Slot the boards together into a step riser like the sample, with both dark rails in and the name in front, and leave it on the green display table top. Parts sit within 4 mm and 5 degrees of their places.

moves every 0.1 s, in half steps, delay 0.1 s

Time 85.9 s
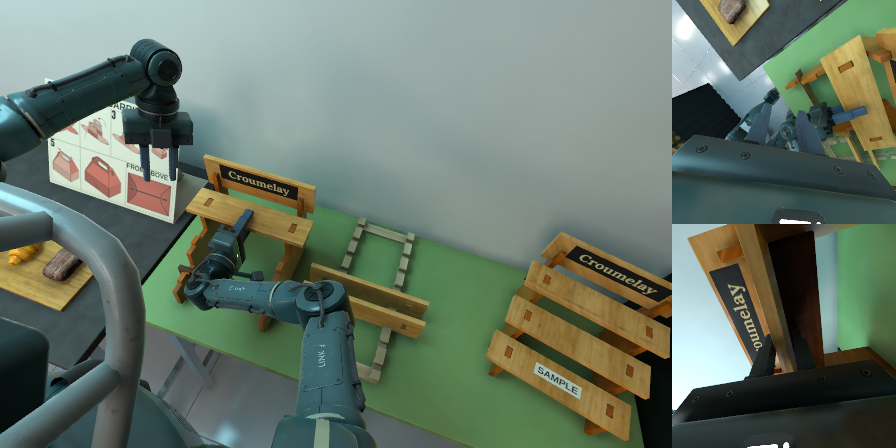C551 R465676391529500596501600500023e509640313 L425637379484595473588526539034e388590334

R485500452
R484502441
R489500440498500501510
R507498442486500504500
R532494443474500509500e560484501
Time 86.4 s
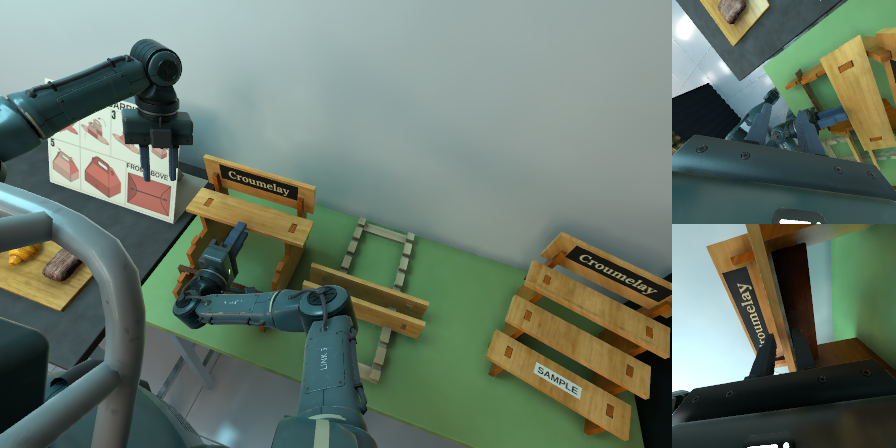C551 R462677378529502596500600497029e514642312 L425637379484595473588526539034e388590334

R567492449459502513500e596468500
R593490453447502517500e625460487
R606488459442502520500e636454472
R611492464440500520500e630450457
R615500472442500518500e623448445
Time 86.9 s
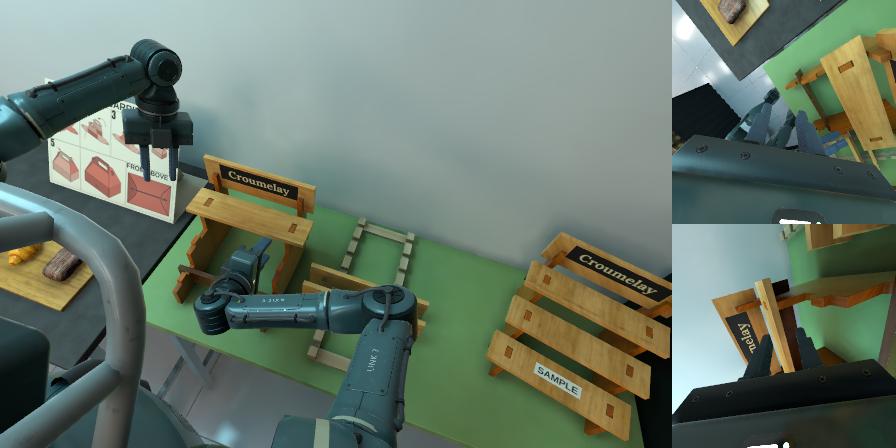C551 R483674365526547584486588455033e545631307 L425637379484595473588526539034e388590334

R615508478445500517500e611446437
R613522486444502519500
R612536490444502519500
R609546493442502518500
R604552494440502520500
